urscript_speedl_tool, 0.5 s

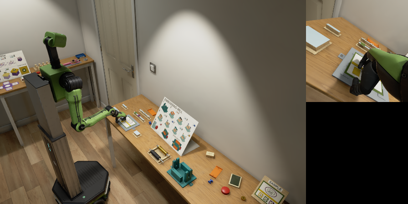R -309 1372 1719, -2 100 7, 79 -3 62, 19, tips 17 23 106, 17 70 108, 7 43 74, -10 40 66. Base. Camera 1390, -1 56 83, 100 2 0

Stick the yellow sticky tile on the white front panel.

speedl(in_tool([0.000, -0.010, 0.025, 0.04, 0.01, 0.00]), a=5)
rq_move(205)
set_thumb([0.000, 0.000, 0.000])
set_index([0.000, 0.000, 0.000])
set_middle([0.000, 0.000, 0.000])
set_ring([0.000, 0.000, 0.000])
set_base([0.000, 0.000, 0.000])
